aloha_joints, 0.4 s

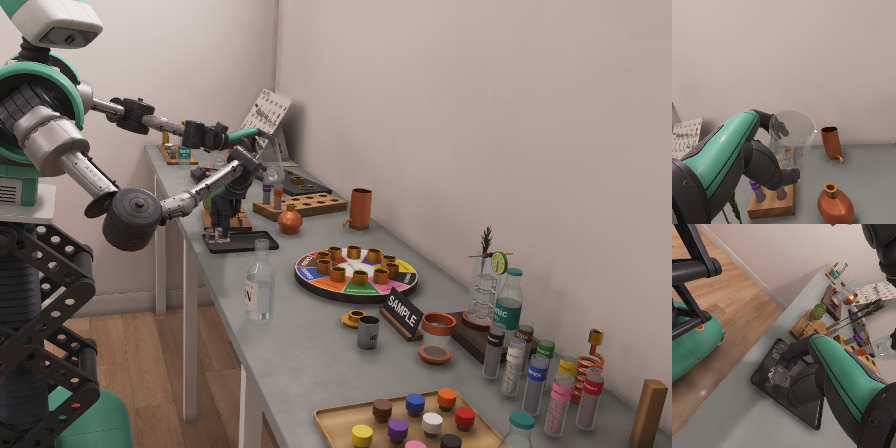R joints 48 39 -43 100 85 -82 -55, 454 -92 57, 1 1 -100, -13 99 1, 25, tips 15 26 124, 24 66 126, 6 67 125, -10 40 61, -21 40 55. L joints 76 35 -81 111 -6 -86 110, 615 68 201, 71 -11 -70, -66 -45 -60, 53, tips 15 -14 125, 24 -81 125, 6 -82 125, -10 -43 56, -22 -42 51. Torso joints 239. Base. Camera 140 -1578 568, 37 88 -30, 93 -36 7
[1.320, 0.606, -1.420, 1.930, -0.112, -1.495, 1.923, 0.55, 0.015, -0.014, 0.125, 0.024, -0.081, 0.125, 0.006, -0.082, 0.125, -0.010, -0.043, 0.056, -0.022, -0.042, 0.051, 0.839, 0.676, -0.755, 1.741, 1.489, -1.435, -0.957, 0.26, 0.015, 0.026, 0.124, 0.024, 0.066, 0.126, 0.006, 0.067, 0.125, -0.010, 0.040, 0.061, -0.021, 0.040, 0.055, 0.239, 0.000, 0.000, 0.000]

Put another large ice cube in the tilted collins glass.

[1.319, 0.606, -1.421, 1.931, -0.114, -1.496, 1.924, 0.40, 0.016, -0.045, 0.117, 0.022, -0.066, 0.123, 0.006, -0.066, 0.121, -0.011, -0.043, 0.055, -0.022, -0.042, 0.050, 0.873, 0.699, -0.637, 1.748, 1.584, -1.365, -0.859, 0.11, 0.016, 0.042, 0.121, 0.023, 0.058, 0.124, 0.007, 0.061, 0.124, -0.010, 0.041, 0.057, -0.021, 0.040, 0.053, 0.239, 0.000, 0.000, 0.000]
